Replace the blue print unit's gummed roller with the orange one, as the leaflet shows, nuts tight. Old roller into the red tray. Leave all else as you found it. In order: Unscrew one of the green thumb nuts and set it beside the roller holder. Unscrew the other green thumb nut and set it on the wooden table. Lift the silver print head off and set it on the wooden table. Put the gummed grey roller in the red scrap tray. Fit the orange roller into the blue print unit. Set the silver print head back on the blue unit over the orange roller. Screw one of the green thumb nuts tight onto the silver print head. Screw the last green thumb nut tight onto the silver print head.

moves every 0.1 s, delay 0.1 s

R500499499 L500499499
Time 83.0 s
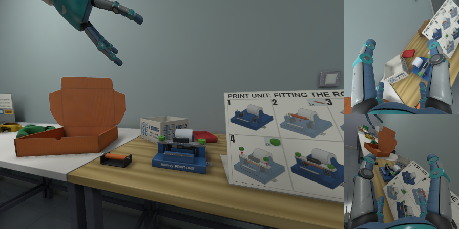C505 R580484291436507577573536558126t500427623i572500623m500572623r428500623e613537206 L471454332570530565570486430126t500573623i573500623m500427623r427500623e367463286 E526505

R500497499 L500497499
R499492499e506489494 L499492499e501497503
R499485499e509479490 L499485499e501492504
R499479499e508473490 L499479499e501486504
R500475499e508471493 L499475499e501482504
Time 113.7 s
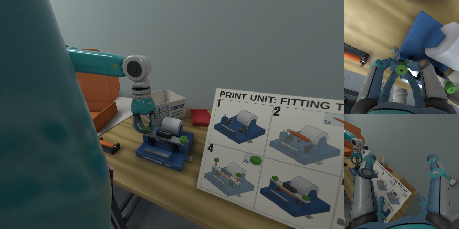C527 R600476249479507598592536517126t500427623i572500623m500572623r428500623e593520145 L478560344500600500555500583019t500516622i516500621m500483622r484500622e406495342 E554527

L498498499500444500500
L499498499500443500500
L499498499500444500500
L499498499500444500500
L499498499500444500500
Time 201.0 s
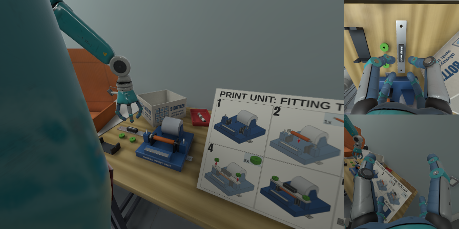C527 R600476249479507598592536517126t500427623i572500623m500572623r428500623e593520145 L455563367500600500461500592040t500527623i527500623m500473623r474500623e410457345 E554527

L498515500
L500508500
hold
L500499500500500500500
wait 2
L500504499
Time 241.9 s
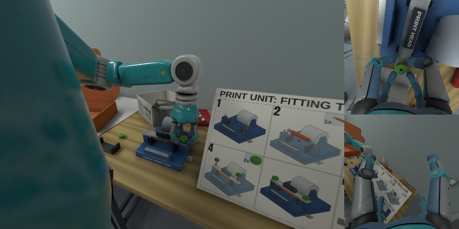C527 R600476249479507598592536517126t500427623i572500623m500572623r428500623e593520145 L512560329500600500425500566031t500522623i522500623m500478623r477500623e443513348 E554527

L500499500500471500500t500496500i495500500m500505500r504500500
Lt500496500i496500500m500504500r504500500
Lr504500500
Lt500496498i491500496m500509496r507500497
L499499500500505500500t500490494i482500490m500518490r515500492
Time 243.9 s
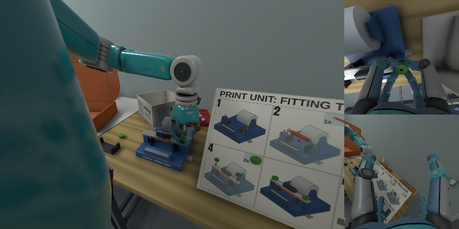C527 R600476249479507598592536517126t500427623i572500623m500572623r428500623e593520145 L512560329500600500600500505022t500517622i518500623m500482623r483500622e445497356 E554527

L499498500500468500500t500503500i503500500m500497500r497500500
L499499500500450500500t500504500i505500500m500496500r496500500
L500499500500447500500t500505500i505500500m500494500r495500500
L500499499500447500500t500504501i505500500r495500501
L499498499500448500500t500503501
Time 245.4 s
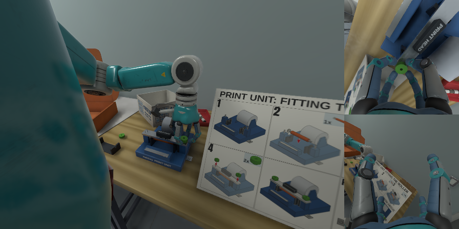C527 R600476249479507598592536517126t500427623i572500623m500572623r428500623e593520145 L512560330500600500411500546027t500519623i521500623m500479623r480500623e442515347 E554527

Li496500500m500504500
Lt500495498i494500498m500507497r507500497
L500499499500505500500t500487493i482500491m500518490r518500490
L500499499500524500500t500481488i474500484m500526483r526500483
L500498500500543500500t500483490i478500487m500523487r523500486
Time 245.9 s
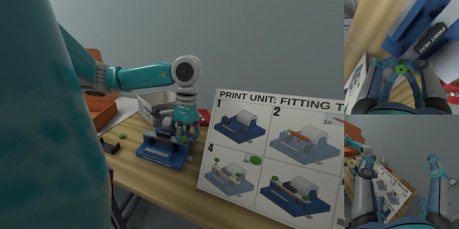C527 R600476249479507598592536517126t500427623i572500623m500572623r428500623e593520145 L512560329500600500418500557019t500516622i517500622m500483622r484500622e443514348 E554527

L500498499500551500500t500484491
L500498499500552500500t500483490i477500486m500524486r524500485
L500498499500554500500i476500485m500525485
L499498499500553500500
L499498499500553500500
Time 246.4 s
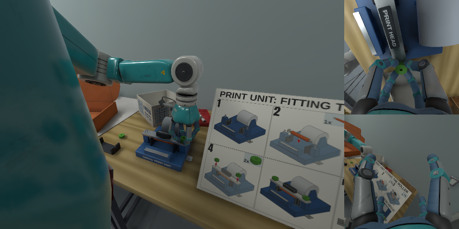C527 R600476249479507598592536517126t500427623i572500623m500572623r428500623e593520145 L512561329500600500501500600019t500515622i517500622m500483622r484500622e443506352 E554527

L499498499500553500500
L499498499501553500500
L499498500501553500500
L499498500500553500500
L499498500500553500500t500487493i483500491m500518491r518500490
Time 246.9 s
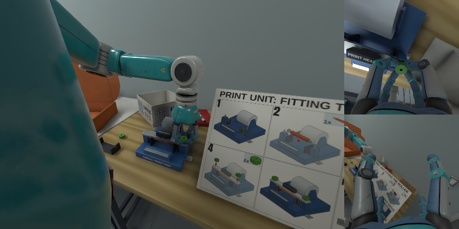C527 R600476249479507598592536517126t500427623i572500623m500572623r428500623e593520145 L512561329500600500584500555019t500515622i517500622m500483622r484500622e445500355 E554527

L499498500500553500500t500496499i495500498m500506498r506500498
L499498500501543500500t500501500i501500500m500499500r499500500
L499498500500505500500t500502500i502500500m500498500r498500500
L499499500500467500500t500503499i503500499m500497499r497500499
L499499500500450500500t500505500i504500500m500496500r496500500
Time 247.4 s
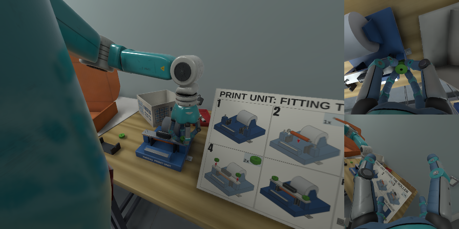C527 R600476249479507598592536517126t500427623i572500623m500572623r428500623e593520145 L512560329500600500597500526025t500519623i519500622m500480622r481500622e445498356 E554527

L500499500500447500500t500507500i505500501m500495501r494500500
L500499500500447500500
L499498500500447499500i503500501m500497501r496500501e497509496
L499498500500447499500
L499499499500447500500
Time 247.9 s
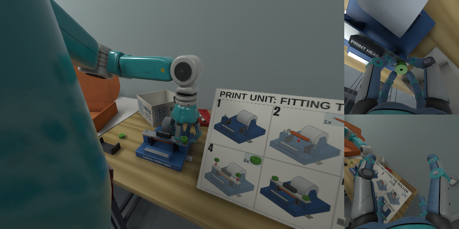C527 R600476249479507598592536517126t500427623i572500623m500572623r428500623e593520145 L512560330500600500532500595037t500525623i524500623m500475623r475500623e443503353 E554527

L500499499500447500500
L500499500499447500500i501500500
L500499500499447500500t500500501
L499499500500447500500t500496501i495500500m500505500r505500500
L499499500500447500500t500495500i495500500
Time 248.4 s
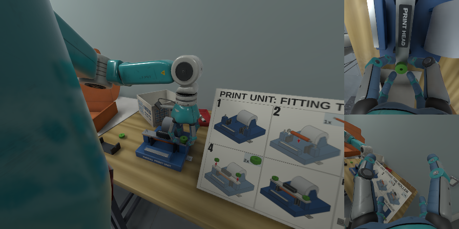C527 R600476249479507598592536517126t500427623i572500623m500572623r428500623e593520145 L512560330500600500440500580036t500525623i524500623m500476623r475500623e443511349 E554527

L500498499500452500500t500494500m500505500r505500500
L500498500500471500500t500495500i495500500m500505500r505500500
L499499500t500499499i498500499m500502499r503500499
Lt500490495i484500493m500516493r516500493
Lt500484492i477500487m500524487r523500487
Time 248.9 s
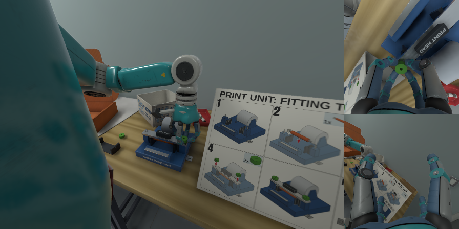C527 R600476249479507598592536517126t500427623i572500623m500572623r428500623e593520145 L512560330500600499411500545022t500517622i518500622m500482623r483500622e442516347 E554527

L499499500501504500500t500485492i477500487m500524486r522500487
L499499499501521500500t500484491i475500485m500526484r524500485
L500499499500538500500t500485492i476500486m500524485r523500486
L500499500500546500500t500486492i477500487m500523486r522500487
L499498500500548500500t500483490i473500483m500527482r526500483
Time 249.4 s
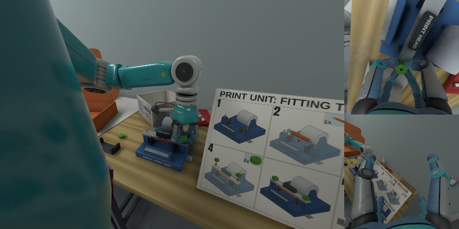C527 R600476249479507598592536517126t500427623i572500623m500572623r428500623e593520145 L512560329500600500433500575019t500516622i517500622m500483622r484500622e443513348 E554527

L499498500500547500500t500479487i469500478m500532477r530500478
L499499500500547500500t500477484i466500474m500534473r533500474
L499498500501547500500t500474481i463500469m500537468r536500469
L499498500501548500500t500472479i461500465m500540464r539500465
L499498500500548500500t500471477i460500462m500541460r540500461
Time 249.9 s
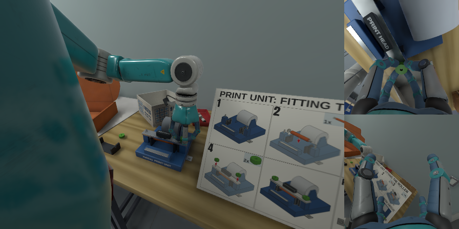C527 R600476249479507598592536517126t500427623i572500623m500572623r428500623e593520145 L512560330500600500523500597018t500515621i516500622m500484622r484500622e443505353 E554527

L499498500500543500500
L499498500500526500500
hold
L499498500500502500500
hold
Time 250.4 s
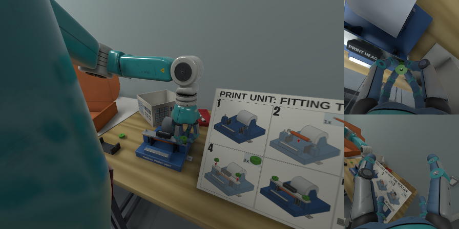C527 R600476249479507598592536517126t500427623i572500623m500572623r428500623e593520145 L512561329500600500560500580018t500515621i516500621m500484622r485500621e444502354 E554527

hold
L499498500501523500500
L499498500501546500500
L499498500500556500500
L499498500500554500500
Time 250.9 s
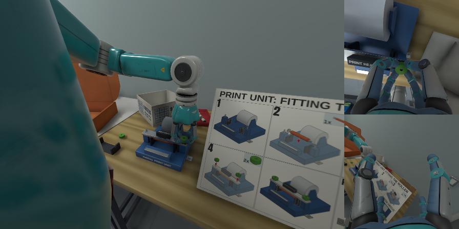C527 R600476249479507598592536517126t500427623i572500623m500572623r428500623e593520145 L512561329500600500592500540018t500515621i516500621m500484622r485500621e445499355 E554527

L499498500501535500500i459500461m500542460
hold
L499498500500504500500
hold
hold
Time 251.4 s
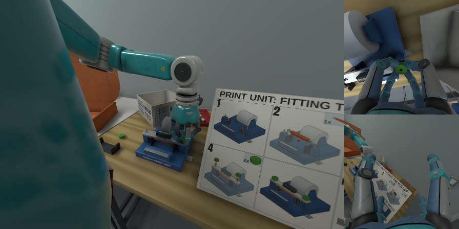C527 R600476249479507598592536517126t500427623i572500623m500572623r428500623e593520145 L512561329500600500599500511019t500515621i516500622m500483622r485500621e445497356 E554527

Lt500476484i465499473m500535472r534499473
Lt500491495i486500493m500514493r514500493
Lt500501500i501500500m500500501r499500500
Lt500502500i501500500m500499500r498500500
Lt500503500i502500500m500498500r497500500
Lt500503499i503500499m500497499r497500499
Lt500506501i505500500m500494500r494500500
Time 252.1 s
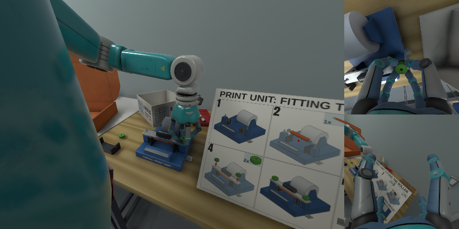C527 R600476249479507598592536517126t500427623i572500623m500572623r428500623e593520145 L512560329500600500600500510025t500519622i519500622m500480623r481500622e445497356 E554527

Li505500501r494500501
L500499500500497500500i504500501
L500499500500480499500t500502501r498500501
L500498499500462499500
L499498499500454500500
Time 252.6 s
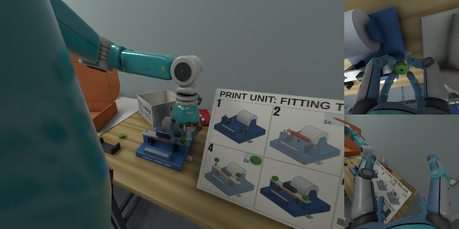C527 R600476249479507598592536517126t500427623i572500623m500572623r428500623e593520145 L512560330500600500596500530037t500525623i525500623m500475623r475500623e445499355 E554527

L499499500500452500500
L500499500500452500500e499508497
L499499499499452500500
L500499499500452500500
L499499499500451500500t500496500i497500500m500504500r504500500
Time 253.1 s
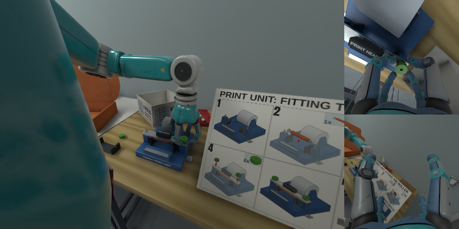C527 R600476249479507598592536517126t500427623i572500623m500572623r428500623e593520145 L512560329500600500537500593037t500525623i525500623m500475623r475500623e444504353 E554527

L500499500500452500500t500495500i490500500m500510500r510500500
L499499500500455500500t500495500r505500500
L499499500500472500500t500495500i495500500m500505500r506500500
Lt500495500i500500499m500501500r504500500
L500499500500498499500t500497498i494500497m500506497r506500497
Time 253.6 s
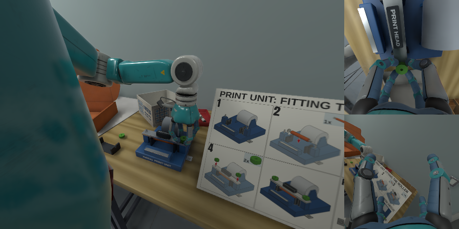C527 R600476249479507598592536517126t500427623i572500623m500572623r428500623e593520145 L512560329500600500469500595024t500519623i518500623m500482624r481500624e443509351 E554527

Lt500489494i481500491m500519490r518500490
Lt500482488i471500482m500529481r528500481
L500498500500504500500t500482489m500529481r528500481
L500498500500523500500i472500481m500529481r528500481
L500498500501544500500t500481489i470500480m500530480r529500480
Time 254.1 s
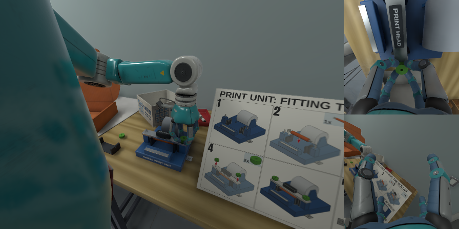C527 R600476249479507598592536517126t500427623i572500623m500572623r428500623e593520145 L512561329500600500474500597019t500516622i516500622m500484622r483500622e443508351 E554527

L500497500501555500500t500478485i466500474m500534474r533500475
L501498499500553500500t500476483i464500470m500538469r537500470
L500498500500534500500t500473480i462500466m500539465r539500466
L500498500500514500500r538500467
Lt500474481
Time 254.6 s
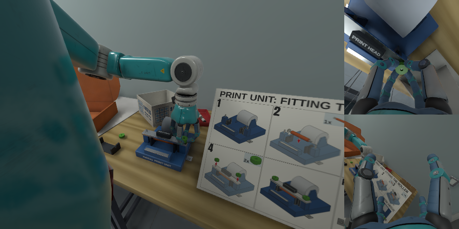C527 R600476249479507598592536517126t500427623i572500623m500572623r428500623e593520145 L512561329500600500547500588018t500516621i515500622m500484622r484500622e444503354 E554527

hold
L500498500501506500500
L500498500501525500500
L500498500500542500500i461500466
L500498500500534500500
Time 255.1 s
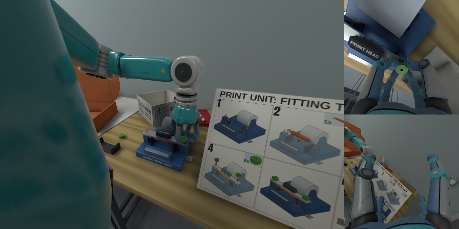C527 R600476249479507598592536517126t500427623i572500623m500572623r428500623e593520145 L512561330500600500565500576018t500516621i516500622m500484622r484500622e444501354 E554527

hold
L499498497500505500500
Lt500477483i464500467
L499498497t500482488i470500478m500534476r533500477
L499497497t500493496i488500494m500513494r513500494
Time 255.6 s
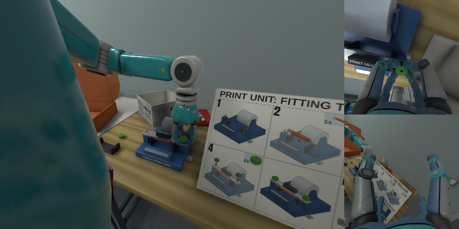C527 R600476249479507598592536517126t500427623i572500623m500572623r428500623e593520145 L512561330500600500579500561018t500514620i513500622m500482623r482500622e444500355 E554527

Lt500501500i501500500m500499500r500500501
Lt500502500i502500500m500499500r499500500
L499498497t500503500i502500500m500498500r498500500
hold
Li500500499r499500499
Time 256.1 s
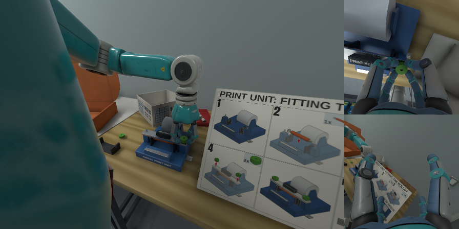C527 R600476249479507598592536517126t500427623i572500623m500572623r428500623e593520145 L512560330500600500580500560026t500518621i518500622m500479623r479500623e445500355 E554527

hold
Lt500503500i504500499m500496500r497500500
L499498499t500510501i510500500m500493500r493500501
L499496499i510500501
L500488500t500506501
L499479501t500502501
L495473502500497500500
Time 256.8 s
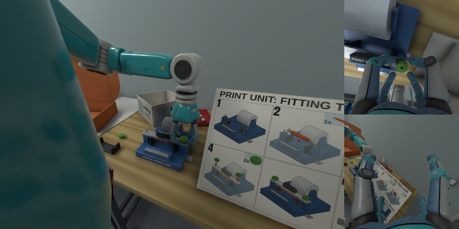C527 R600476249479507598592536517126t500427623i572500623m500572623r428500623e593520145 L512557330500600500580500560042t500528622i528500623m500472623r473500623e445498356 E554527

L489473504500494500500t500501501m500499500r498500500
L479481507500489500500i501500500
L470492511500484500500
L466499513500481500500
L467501513500481500500
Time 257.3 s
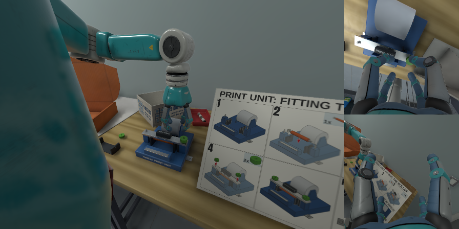C527 R600476249479507598592536517126t500427623i572500623m500572623r428500623e593520145 L502548334500600500567500574044t500529623i529500623m500471623r471500623e432488356 E554527

L467502513500481500500
L467502513500481500500
L466503514500481500500
L467503514500481500500
L467504513500481500500
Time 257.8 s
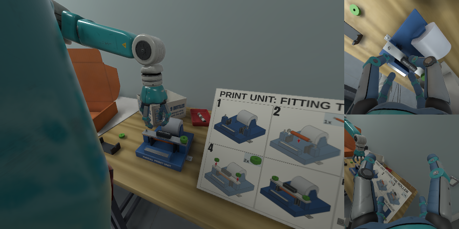C527 R600476249479507598592536517126t500427623i572500623m500572623r428500623e593520145 L484550341500600500537500593044t500529623i529500623m500471623r471500623e415471350 E554527

L467504513500482500500
L467504513500482500500
L467505513500481500500
L466506514500481500500
L466506514500481500500
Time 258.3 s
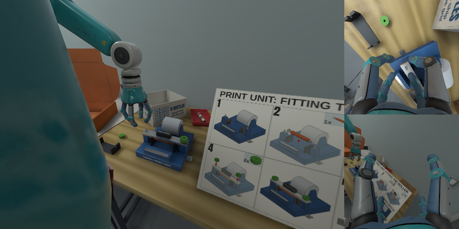C527 R600476249479507598592536517126t500427623i572500623m500572623r428500623e593520145 L467553348500600500502500600044t500529623i529500623m500471623r471500623e411451344 E554527

L467507513500481500500
L467509513500481500500
L468513513500482500500
L471518512500484500500
L481523507500489500500
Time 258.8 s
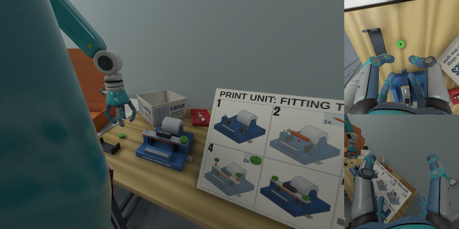C527 R600476249479507598592536517126t500427623i572500623m500572623r428500623e593520145 L449559356500600500468500595044t500529623i529500623m500471623r471500623e412445342 E554527

L491526503500495500500
L497523501
L499518500
L500509500
L500502500
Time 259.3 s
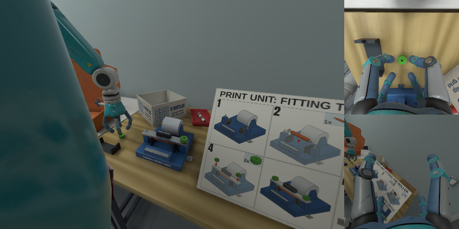C527 R600476249479507598592536517126t500427623i572500623m500572623r428500623e593520145 L445571357500600500461500592044t500529623i529500623m500471623r471500623e409456344 E554527

hold
hold
L499507500
L499514501t500495500i496500500m500505500r505500500
L499517501t500488500i488500500m500512500r513500500
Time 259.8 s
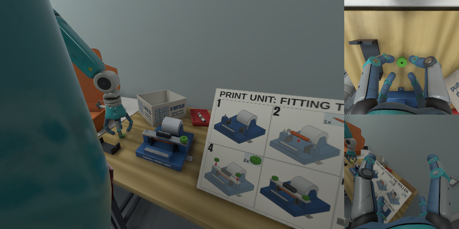C527 R600476249479507598592536517126t500427623i572500623m500572623r428500623e593520145 L445574357500600500461500592042t500528623i528500623m500472624r472500623e408460344 E554527

L499515502
L499508501t500494500i495500500m500506500r506500500
Lt500498499i499500499m500503499r503500499
Lt500495498i494500498m500508497r507500497
Lt500491496i488500495m500513494r513500494
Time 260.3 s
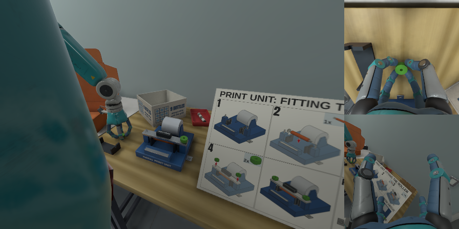C527 R600476249479507598592536517126t500427623i572500623m500572623r428500623e593520145 L445579358500600500461500592022t500518623i519500623m500482623r482500623e407465345 E554527

Lt500488494i484500492m500517491r516500491
Li486500493m500516492r515500492
L500498500t500490495i487500494m500514493r513500493
L500491500m500515492r514500493
L500481500t500490495i486500493m500516492
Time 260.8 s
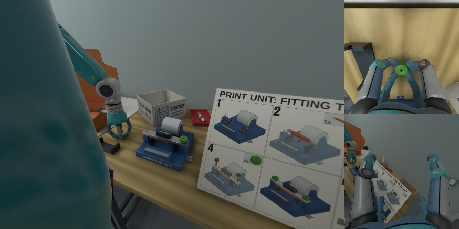C527 R600476249479507598592536517126t500427623i572500623m500572623r428500623e593520145 L445577358500600500461500592020t500516623i517500622m500483623r484500622e407464345 E554527

L501472499500499500500t500491496i488500495m500513494r512500495
L503467497500498500500
L511463494500494500500
L521464490500489500500i489500495
L529469487499486500500t500492496m500512495r511500495
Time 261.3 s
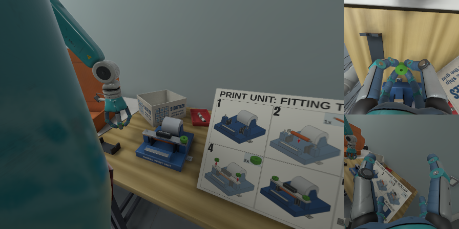C527 R600476249479507598592536517126t500427623i572500623m500572623r428500623e593520145 L450561356500600501453499588020t500517623i517500622m500483623r484500623e411447342 E554527

L533475486499484500500i490500495m500511495
L533481485500483499500r510500495
L534485484500482499500t500493497i490500496
L534488485500482500500
L533492486500483500500
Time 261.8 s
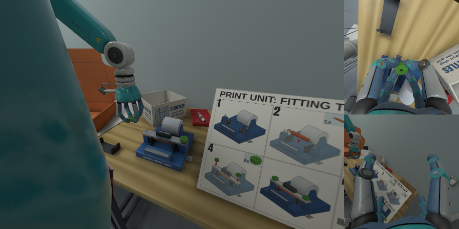C527 R600476249479507598592536517126t500427623i572500623m500572623r428500623e593520145 L468551348500600500428500569020t500517623i518500622m500483623r484500623e411453345 E554527

L528497488500485500500e503536512
L521502490500489499500
L512508494500494499500
L504511497m500510496r509500496
L500507500500499500500i491500496
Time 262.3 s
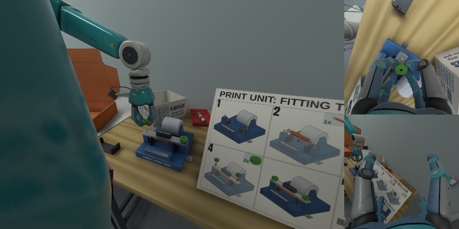C527 R600476249479507598592536517126t500427623i572500623m500572623r428500623e593520145 L478553343500600500417500556021t500517623i518500623m500483623r484500623e413468349 E554527

L499502500
hold
hold
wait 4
L499503500t500494498r508500497
L500508500
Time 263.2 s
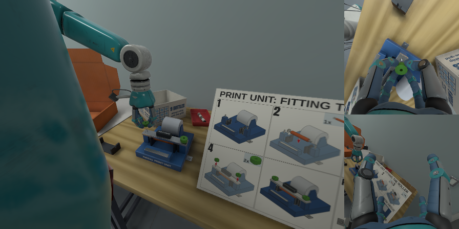C527 R600476249479507598592536517126t500427623i572500623m500572623r428500623e593520145 L478555344500600500417500556021t500517623i518500623m500483623r483500623e413469349 E554527

L500509500
L500507500t500494497i492500496m500508496r508500497
L500505500t500495497i493500497m500507497r506500497
L500504500t500496498i494500498m500506498
Li494500497m500506497
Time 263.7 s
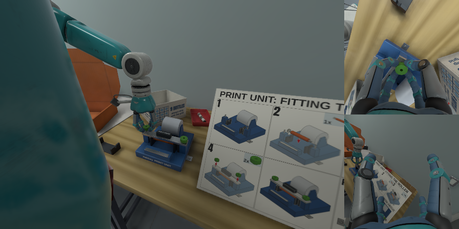C527 R600476249479507598592536517126t500427623i572500623m500572623r428500623e593520145 L478559344500600500417500556021t500517623i518500622m500482623r483500623e413473349 E554527

Lt500494497i491500496m500509496r508501496
Lt500493497m500510495r509501496
Li490501495m500511495
Lt500492496i488501494r511501495
L500500500m500512495
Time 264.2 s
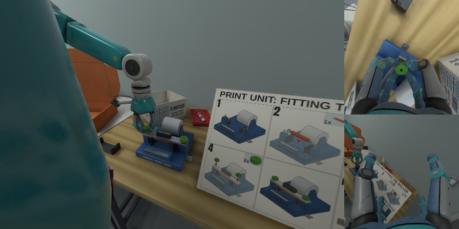C527 R600476249479507598592536517126t500427623i572500623m500572623r428500623e593520145 L478559344500600500417500556021t500517623i517500622m500483623r483500623e413473349 E554527

L500502500
L499503500t500491496i488501494m500513494r512501495
L500502500500504500500i487501494r512501495
L500501500500523500500t500490495i485501493m499515493r513501494
L500501500500543501500t500489495i484501492m499516492r515501493
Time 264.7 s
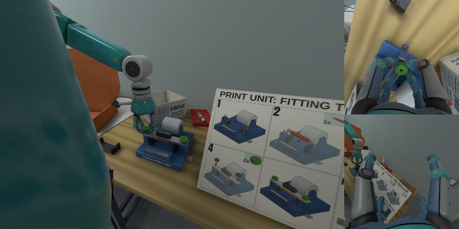C527 R600476249479507598592536517126t500427623i572500623m500572623r428500623e593520145 L478560344500600500426500567020t500517623i517500622m500483623r484500623e413474350 E554527

L500501500500553501500t500487494i482501491m499518491r517501492
L500501500500556500500i482501491
L500500500500557500500t500488494i482501491r516501492
L500500500500556501500t500489494i483501491m499517491r515501492
L499501500500556501500t500490495i484501492m499516492r514501493
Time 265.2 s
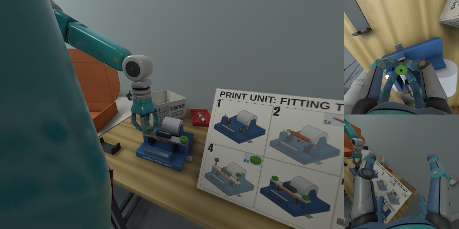C527 R600476249479507598592536517126t500427623i572500623m500572623r428500623e593520145 L478560344500600500516500599020t500516623i517500622m500483623r484500623e414473350 E554527

L499501500500556500500i485501492m499515492r514501493
L499500500500556500500i485501492r514501493
L499501500500556500500i485501492r514501493
L499501500501557500500t500489495i484501492m499516492r515501492
L499500500501556500500
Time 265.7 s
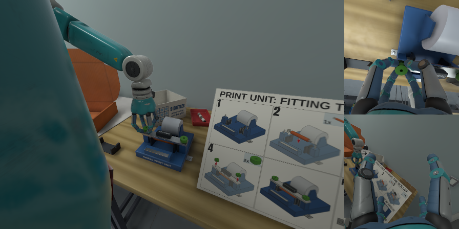C527 R600476249479507598592536517126t500427623i572500623m500572623r428500623e593520145 L478560344500600500593500537020t500516623i517500622m500483623r484500623e415471350 E554527

L500500500500556501500t500489494i483501491m499517491r516501491
L500501500500556501500m499517492r516501492
L500501501500556500500i484501492m499517492r516501492
L499500501500557500500t500488494i482501491m499519491r517501491
L500500501501557500500t500487493i481501489m499520489r519501490e503497501
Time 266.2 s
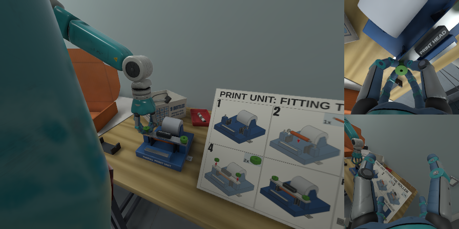C527 R600476249479507598592536517126t500427623i572500623m500572623r428500623e593520145 L478560344500600500580500440020t500516622i517500622m500483623r484500622e415470351 E554527

L500501501501556500500m499520489r519501490
L500500501500556500500m499520489r519501490
L500500501500557501500i481501490m499519490r519501490
L500500501500556500500
L500500500500556500500
